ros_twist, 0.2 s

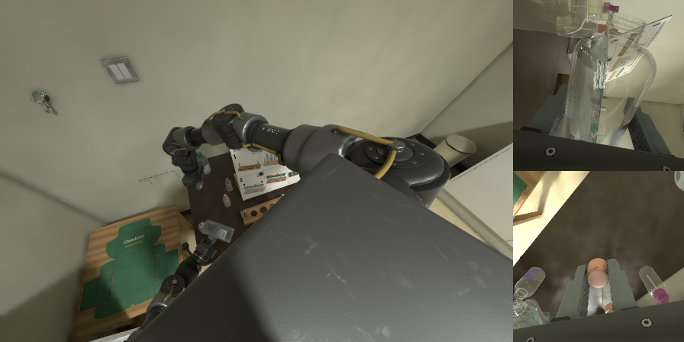R 599 -148 151, 0 0 -100, 56 -83 0, 22. L 389 -95 83, 27 -96 -3, -11 -6 99, 62. Base. Head -44 54. Camera 103 -51 863, 42 -41 -81, -70 -72 0

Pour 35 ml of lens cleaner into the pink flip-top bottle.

right_twist: {linear: {x: 0.000, y: 0.000, z: 0.000}, angular: {x: 0.00, y: 0.00, z: 0.00}}
right_gripper: {position: 0.013}
left_twist: {linear: {x: 0.000, y: 0.000, z: 0.000}, angular: {x: 0.00, y: 0.00, z: 0.00}}
left_gripper: {position: 0.056}
cmd_vel: {linear: {x: 0.000, y: 0.000}, angular: {z: 0.00}}
head: {pan: 0.00, tilt: 0.00}
